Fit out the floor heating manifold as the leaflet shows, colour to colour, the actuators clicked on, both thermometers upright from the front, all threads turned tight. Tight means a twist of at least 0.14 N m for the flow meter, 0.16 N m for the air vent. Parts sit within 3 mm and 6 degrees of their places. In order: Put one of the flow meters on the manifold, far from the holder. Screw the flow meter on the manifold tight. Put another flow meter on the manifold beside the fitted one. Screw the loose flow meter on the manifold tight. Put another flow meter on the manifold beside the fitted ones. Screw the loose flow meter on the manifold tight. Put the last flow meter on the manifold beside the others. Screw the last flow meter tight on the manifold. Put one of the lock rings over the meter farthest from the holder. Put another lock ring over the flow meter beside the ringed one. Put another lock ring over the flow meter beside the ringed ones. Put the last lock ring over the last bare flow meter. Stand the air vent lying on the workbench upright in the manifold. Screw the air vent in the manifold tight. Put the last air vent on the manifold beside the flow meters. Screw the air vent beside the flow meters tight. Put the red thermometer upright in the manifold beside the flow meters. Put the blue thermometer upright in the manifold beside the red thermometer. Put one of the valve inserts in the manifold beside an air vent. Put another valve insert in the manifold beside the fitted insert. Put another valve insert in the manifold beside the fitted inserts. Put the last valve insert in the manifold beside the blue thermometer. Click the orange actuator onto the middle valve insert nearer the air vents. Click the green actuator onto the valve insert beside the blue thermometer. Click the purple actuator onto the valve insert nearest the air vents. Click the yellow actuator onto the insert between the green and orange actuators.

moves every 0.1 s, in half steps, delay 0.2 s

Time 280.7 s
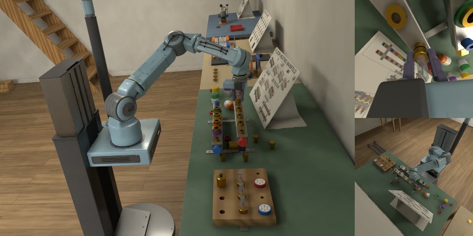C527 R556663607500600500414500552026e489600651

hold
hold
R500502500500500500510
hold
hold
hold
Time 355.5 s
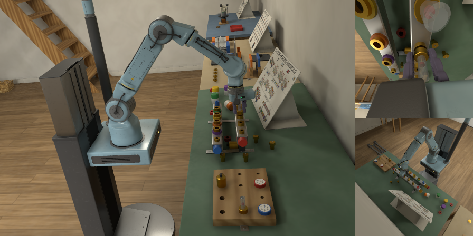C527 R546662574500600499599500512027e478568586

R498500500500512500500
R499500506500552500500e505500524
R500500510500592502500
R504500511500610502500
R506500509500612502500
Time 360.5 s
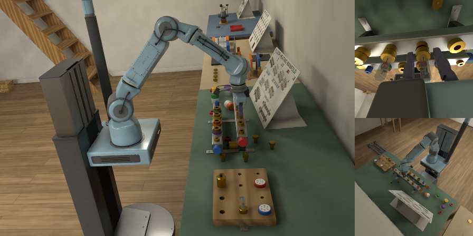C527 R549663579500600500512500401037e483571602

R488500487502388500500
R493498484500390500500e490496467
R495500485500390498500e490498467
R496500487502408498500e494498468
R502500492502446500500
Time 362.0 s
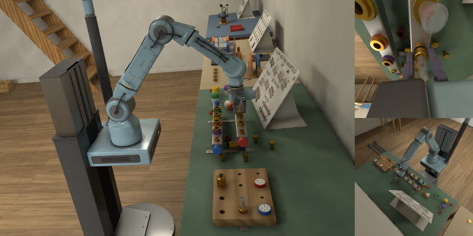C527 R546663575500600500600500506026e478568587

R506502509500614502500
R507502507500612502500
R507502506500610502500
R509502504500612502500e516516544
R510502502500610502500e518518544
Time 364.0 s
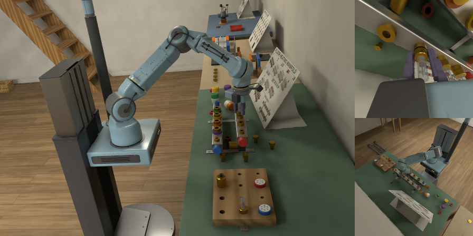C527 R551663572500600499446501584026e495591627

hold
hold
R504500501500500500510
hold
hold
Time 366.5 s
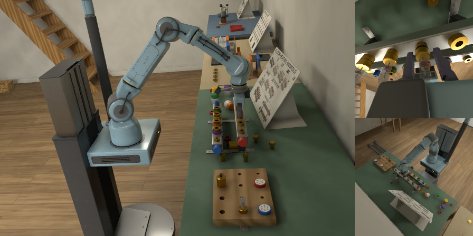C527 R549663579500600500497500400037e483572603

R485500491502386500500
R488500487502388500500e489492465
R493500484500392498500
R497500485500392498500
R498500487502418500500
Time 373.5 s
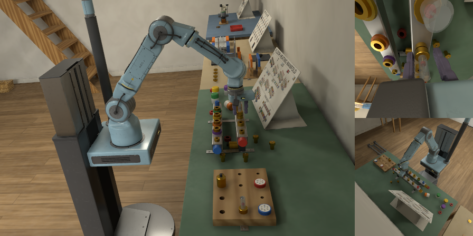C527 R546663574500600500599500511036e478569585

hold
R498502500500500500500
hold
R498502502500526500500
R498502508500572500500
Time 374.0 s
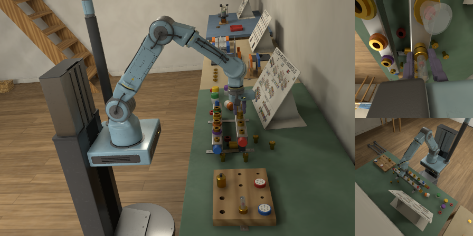C527 R546663574500600500599500512026e479569585

R502502511500602500500e508502540
R504502511500612502500
R506502509500614502500
R507502507498612502500
R509502506500612502500
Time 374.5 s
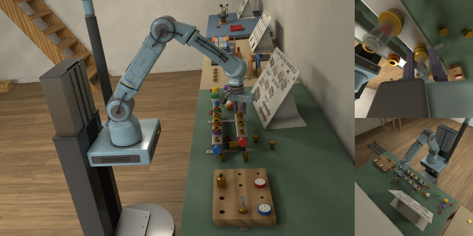C527 R547663577501600500579500439026e480569592

R509502504500612502500
R510502502500612502500
R510502500500614502500e520520545
R509502496500612502500
R507502495500610502500
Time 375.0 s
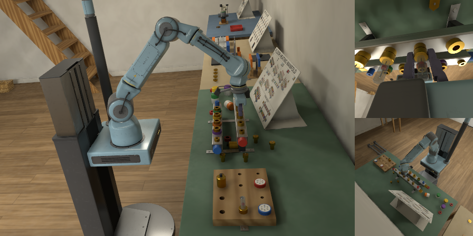C527 R550663578501600500485500401026e483572602

R507502493500614502500
R506502491500614502500
R504502491500612502500
R502502490500612502500e520532543
R498502489500612502500e520534543
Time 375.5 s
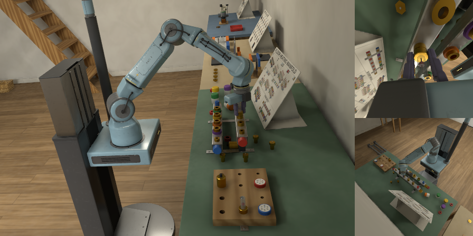C527 R553663576501600500406501465026e488578612

R498502489500612500500e520534541
R496502491500612500500e518536540
R493502493500610502500e519538538
R491502492500612500500e519542538
R487502493500616500500
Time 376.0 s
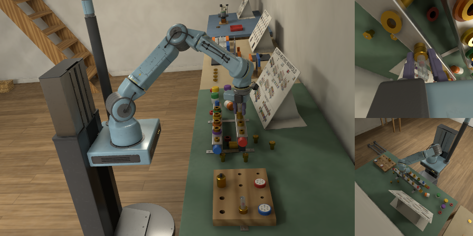C527 R552663573500600500423500564027e494587623

R491502496500588500500
R494502499500542500500
R498502500500512500500
hold
hold
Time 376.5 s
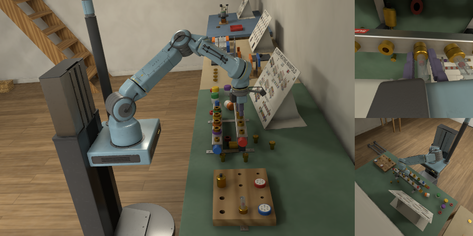C527 R550663571501600500484500599026e497595631

R498502500500502500510
hold
hold
hold
R500500498
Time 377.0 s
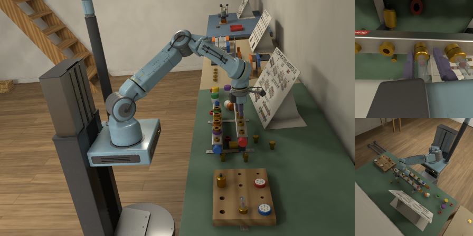C527 R550664571501600500485500599036e497595631

R501500496
R501492494
R501480496
R500468500
R500458502
R500452500
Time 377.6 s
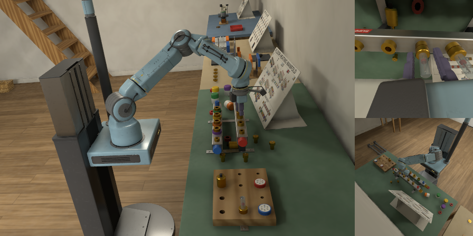C527 R550662570500600500485500599036e497594630

R502446500
R488450489500490500500
R466462469500474500500
R453478438500454500503
R453492407500434500500
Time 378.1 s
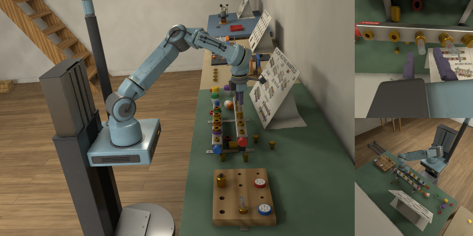C527 R549649570501600500482500598036e492587628

R459502390500420500500
R464506387500410500500
R469510392500406500500e495484403
R474510397500406500500
R477512400500406500500
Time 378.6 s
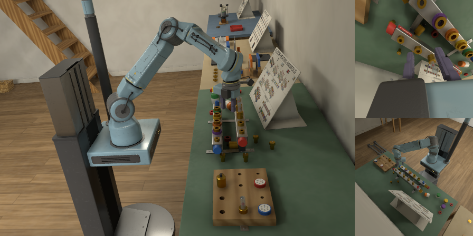C527 R537647545501600500426500567039e487575606

R478512406500408500500
R480514406500406500500
R482514405500406498500
R482516407500406498500
R484518407498406498500
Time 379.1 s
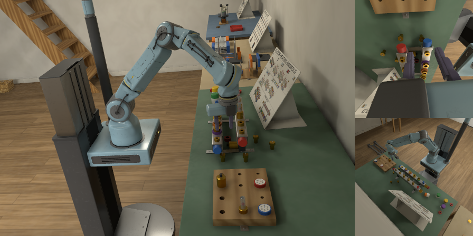C527 R530650518500600500401500483039e485575580

R484518405498408498500
R487520402500408498500
R486524395500406500500e494550409
R489526394500410498500
R493528393500414498500
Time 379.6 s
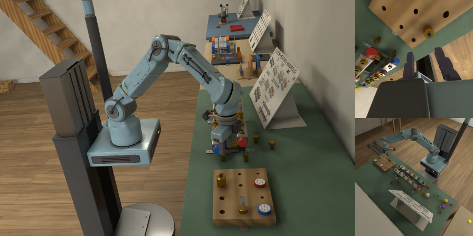C527 R526654491500600500452500412039e481582555

R496530397498424498500
R504530421498446498500
R508526438500462498500
R511526445500470500500
R510534461500478500500
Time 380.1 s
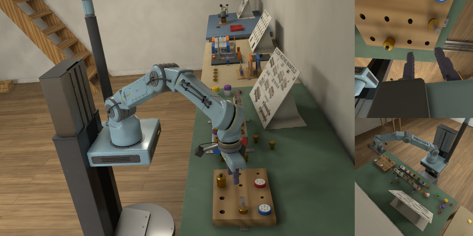C527 R524661464500600500523500403039e479602530

R510536482500488500500
R507522495
R504510499498498500500
hold
hold
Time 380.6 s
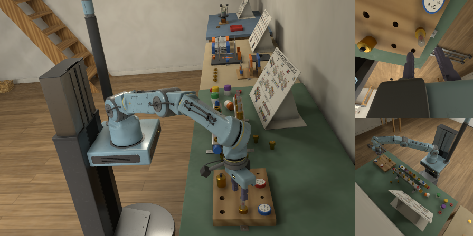C527 R526669455500600500540500408039e479619521

hold
hold
hold
hold
R506504501
R511508504
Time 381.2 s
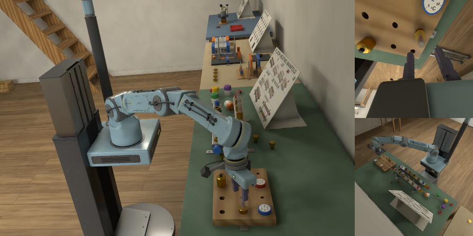C527 R526669455500600499540499409039e479618522

R511512504502502500500
R508514502
R502528500
R500540500
R500546500
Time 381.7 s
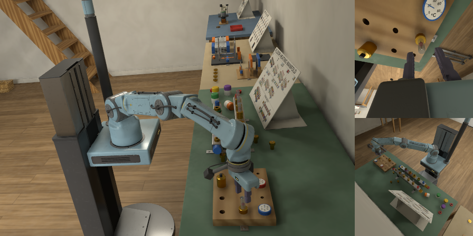C527 R529672456500600500540500408039e481622521

R500550500
R500544500
R500536498
R501520496
R501506496500500500460
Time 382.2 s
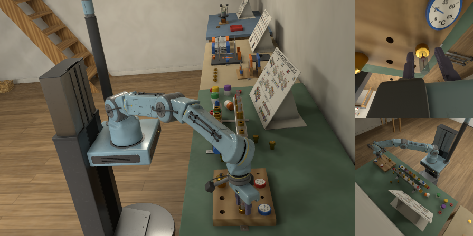C527 R529684456500600500540500408039e481624521

hold
hold
hold
hold
hold
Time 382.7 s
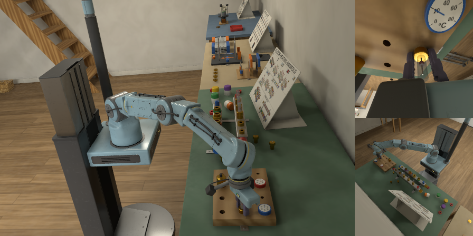C527 R529686455500600500540500408027e482627520

hold
hold
R502482500
R500464502
R492462519500504500500
R487466536500506500500
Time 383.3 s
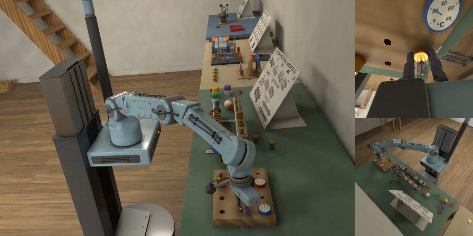C527 R529684455500600500540500408026e481626520

R487466555500510500500
R492466570500516500500
R498464583500518500500
R503460596500524502500
R507460609500530502500e509418589
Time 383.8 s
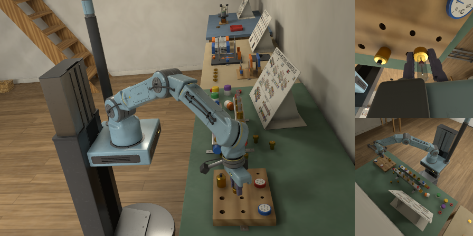C527 R527674469501600500530500405026e480604530

R513462617500534502500
R517462620500536502500
R517464616502538502500
R519464618502538502500
R521466617500538502500
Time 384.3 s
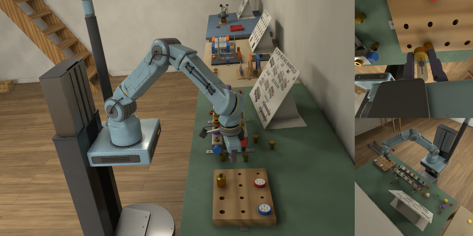C527 R529664499501600500500500400026e481583554

R525470617500538500500
R529472618502538500500
R531472618502536502500
R534476615500532502500
R536480613500530502500
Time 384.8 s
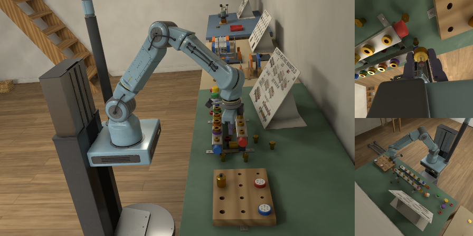C527 R536656532501600500464501407026e479571577

R544488607500526500500e509502565
R547498591500520500500
R540512557500512500500
R527524520500506500500
R515520499502504500500
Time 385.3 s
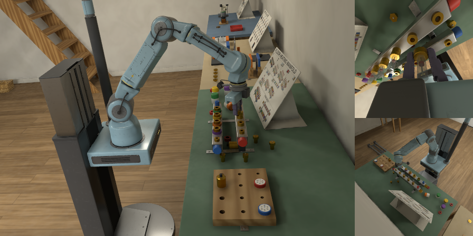C527 R547653560500600500443500418026e481570595

hold
hold
hold
hold
hold
hold
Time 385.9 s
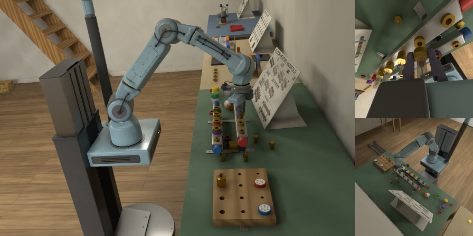C527 R550656560500600500441500419026e484573596

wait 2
R498514502
R496528501
R496532501
R498526500
R500514502
hold
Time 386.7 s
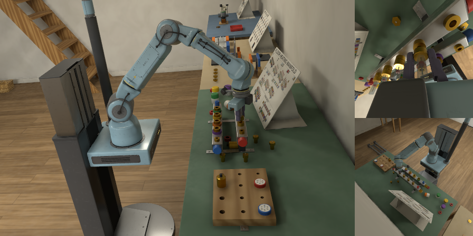C527 R549661560500600500441500419026e486574596

hold
R503504496500548500500
R508504491500596502500
R506504489500614502500
R504504489498616502500
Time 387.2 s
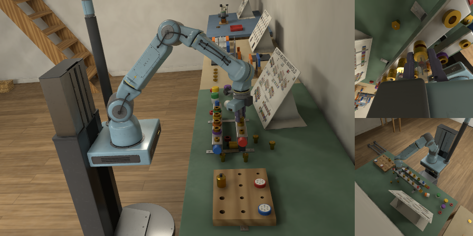C527 R550662560501600500423501436026e487575597

R502504488498618502500e527530540
R498504487500616502500e529532540
R496504487500614502500
R494504489500616502500
R492504490500618502500
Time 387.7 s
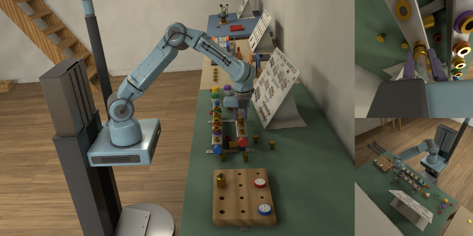C527 R550662557501600500407501538026e493581606

R491504492500614502500
R489504494500614500500
R489504496500608500500
R494504499500568500500
R498504500500524500500
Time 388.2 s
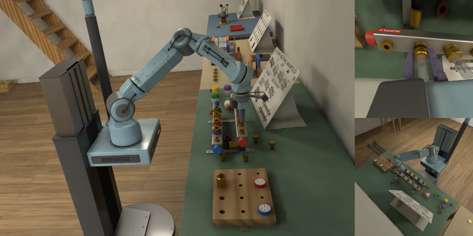C527 R548662555500600500491500600026e499590616

hold
hold
R502504498500500500510
hold
hold
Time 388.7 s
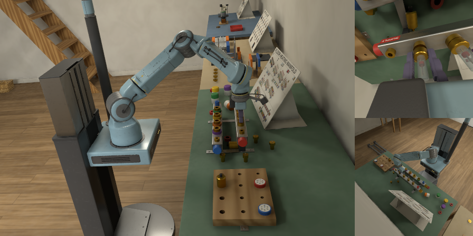C527 R547662555500600500510500599026e500593618

hold
R500498500500490500500
R501496496500472500500
R505496497500444500500e492482480
R510498500500410500500
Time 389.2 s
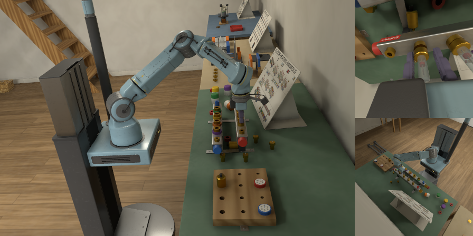C527 R547663554500600500504500600036e500593618

R515500505500390500500
R515498509500386500500
R510498512502386500500
R507500514502386500500
R505500513500386498500e481476472
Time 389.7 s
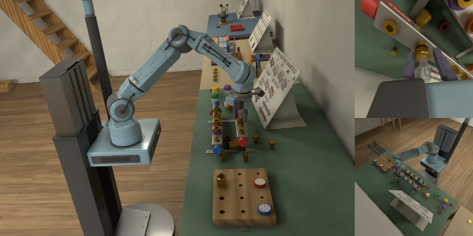C527 R551662555500600500423500564036e496586610

R503500517500384498500
R498500518500386500500
R495498515500386500500
R491500515500384500500
R487500512500386500500
